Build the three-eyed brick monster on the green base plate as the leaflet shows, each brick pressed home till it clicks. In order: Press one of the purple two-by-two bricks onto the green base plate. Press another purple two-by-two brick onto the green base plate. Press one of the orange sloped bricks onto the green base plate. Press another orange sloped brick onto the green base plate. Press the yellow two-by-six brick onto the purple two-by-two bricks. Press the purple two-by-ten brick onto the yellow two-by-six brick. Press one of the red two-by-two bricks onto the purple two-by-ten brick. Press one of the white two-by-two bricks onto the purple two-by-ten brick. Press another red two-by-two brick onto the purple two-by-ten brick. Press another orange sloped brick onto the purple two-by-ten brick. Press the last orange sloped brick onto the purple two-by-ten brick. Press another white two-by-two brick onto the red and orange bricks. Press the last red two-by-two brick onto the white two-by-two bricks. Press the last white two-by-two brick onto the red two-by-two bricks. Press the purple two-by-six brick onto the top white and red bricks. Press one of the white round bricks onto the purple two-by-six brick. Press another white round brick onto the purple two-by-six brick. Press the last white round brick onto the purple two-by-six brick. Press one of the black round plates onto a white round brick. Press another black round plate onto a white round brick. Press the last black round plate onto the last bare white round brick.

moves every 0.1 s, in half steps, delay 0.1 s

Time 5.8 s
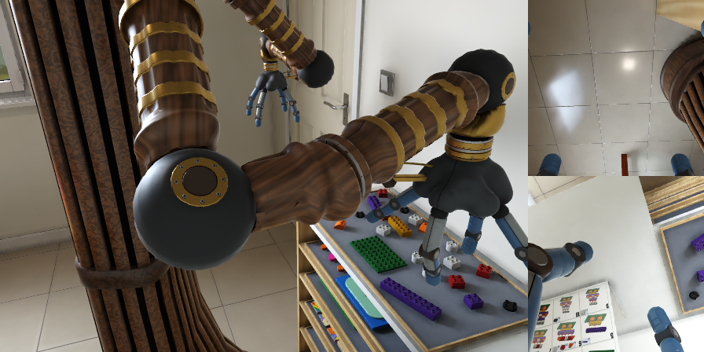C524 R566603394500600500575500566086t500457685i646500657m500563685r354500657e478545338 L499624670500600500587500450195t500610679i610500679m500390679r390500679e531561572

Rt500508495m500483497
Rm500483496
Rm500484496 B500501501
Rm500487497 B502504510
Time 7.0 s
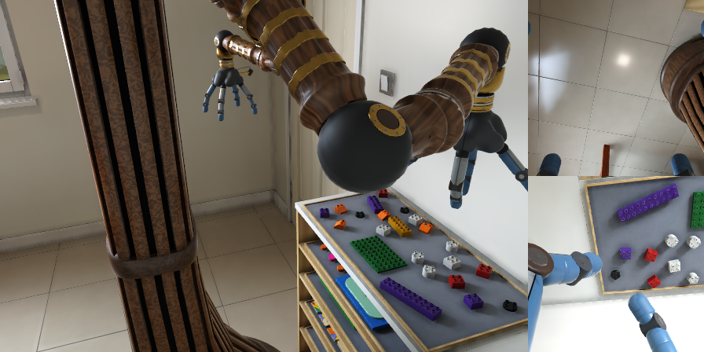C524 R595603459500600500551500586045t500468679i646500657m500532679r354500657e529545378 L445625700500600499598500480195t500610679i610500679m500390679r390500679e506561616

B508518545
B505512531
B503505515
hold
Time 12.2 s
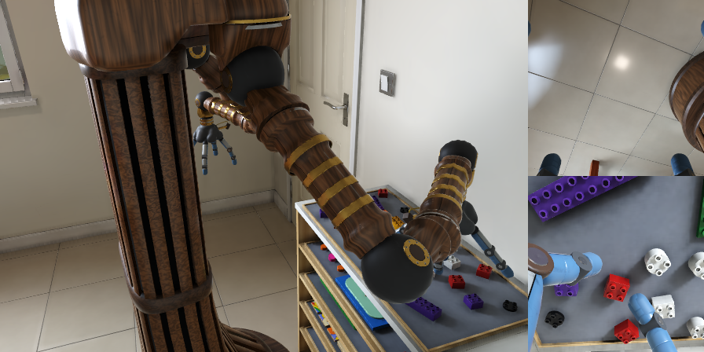C524 R604667475500600500562500579045t500468679i646500657m500532679r354500657e543606392 L427687705500600499599500490195t500610679i610500679m500390679r390500679e496623628

R540526458500564500500
R543526459501564497500 L497500499
R539524460501560497500
R536522462499554498500
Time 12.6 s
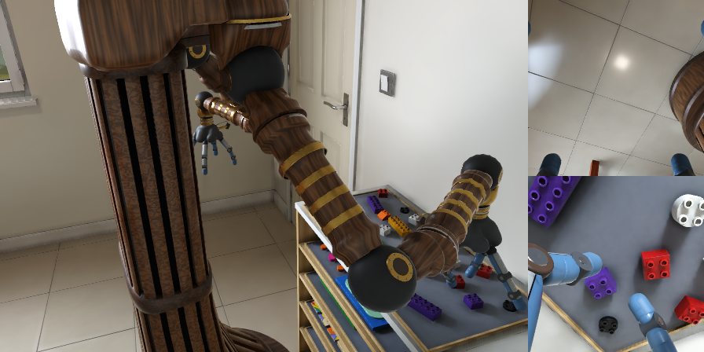C524 R613672467500600500589500545045t500468679i646500657m500532679r354500657e539611394 L427687705500600499599500490195t500610679i610500679m500390679r390500679e496623628

R527520472499542498500e498514514
R517520484499526498500
R507510490499512498500
hold
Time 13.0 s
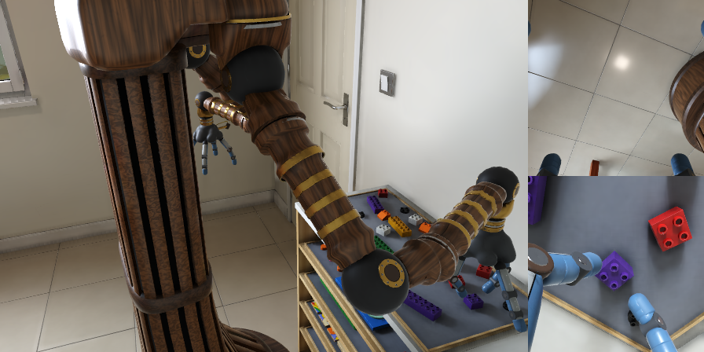C524 R618677462500600500598500519045t500468679i646500657m500532679r354500657e537616397 L427687705500600499599500490195t500610679i610500679m500390679r390500679e495623628

R498498501
R498500501
hold
hold
hold
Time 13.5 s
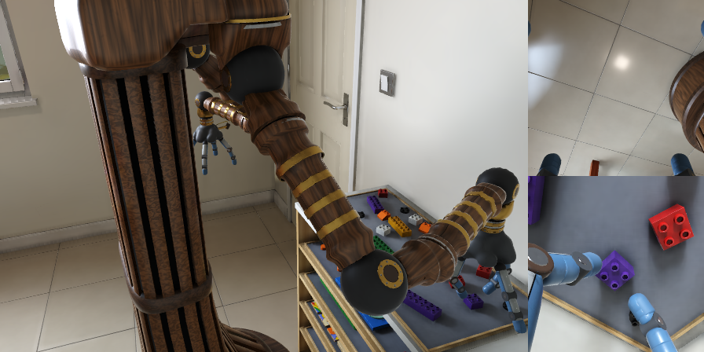C524 R618677462500600500598500519045t500468679i646500657m500532679r354500657e537616397 L427687705500600499599500490195t500610679i610500679m500390679r390500679e496623628

R500498500
hold
R498500501
R498500501
hold
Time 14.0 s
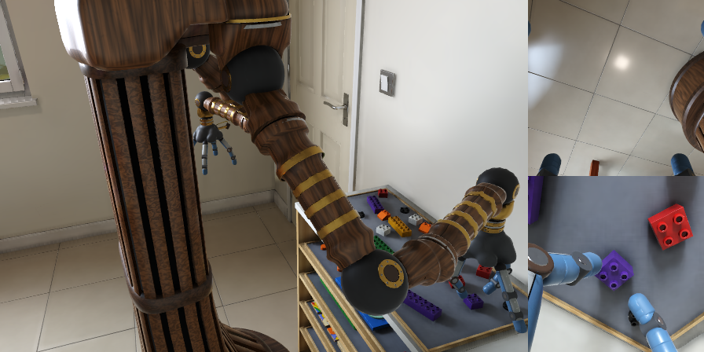C524 R619677462500600500598500519045t500468679i646500657m500532679r354500657e537616397 L427687705500600499599500490195t500610679i610500679m500390679r390500679e496623628

R497508499t500505500m500494500
R497528497t500511500m500489500
R497534497t500503499i499500500m500496498r501500500
R497518497t500511495i497500503m500483492r503500503
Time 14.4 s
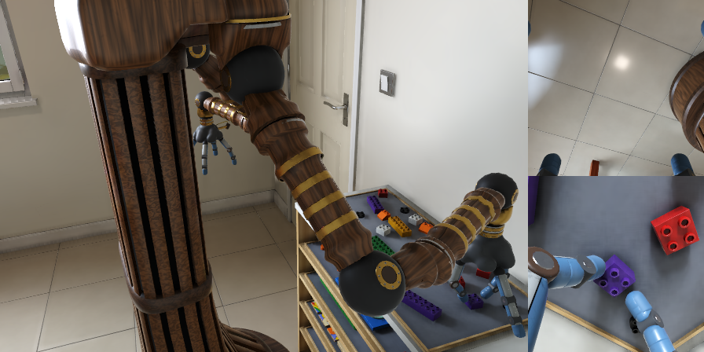C524 R618681462500600500598500519032t500474679i646500657m500526679r354500657e536617398 L427687705500600499599500490195t500610679i610500679m500390679r390500679e496623628

R497504499t500503500i500500499m500499500r500500499
Rt500506498i499500501m500492497r501500501
R498496501t500515492i496500503m500478488r504500503
Rt500524484i495500504m500464475r505500504
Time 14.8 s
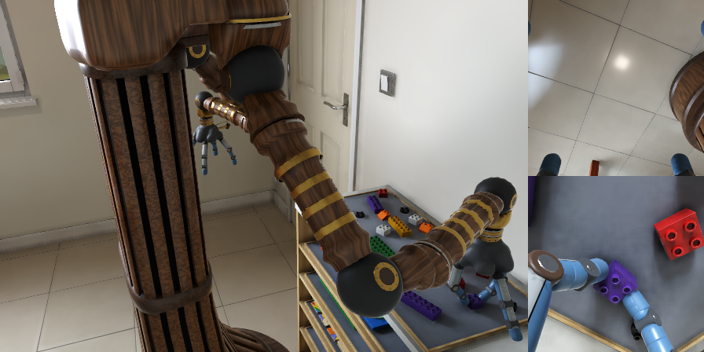C524 R618683462500600500598500519027t500477678i642500661m500524678r358500661e535618398 L427687705500600499599500490195t500610679i610500679m500390679r390500679e496623628

R495488504t500524484i493500505m500464474r507500505
R486468513t500524485i494500504m500463475r506500504
R471454533500498500500i496500503m500464475r504500503
R452454559498496501500e518496505
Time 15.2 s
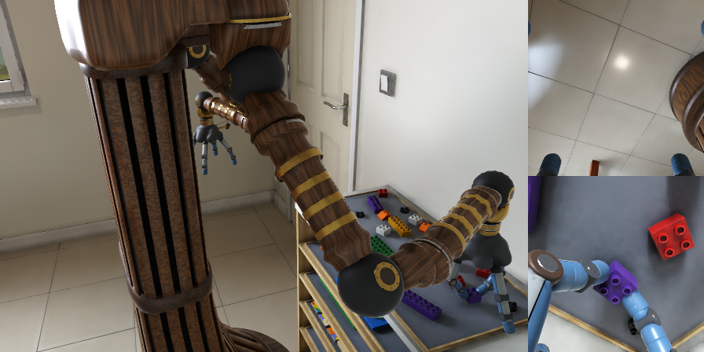C524 R615677465500600500598500519025t500478677i628500672m500522677r372500672e536618398 L427687704500600500599500490195t500610679i610500679m500390679r390500679e496623628

R440468577498494501500i502500499r498500499e530480499
R435486584500494500500e532482503
R433496585501494502500e536480506
R432500583501492502500e534490518
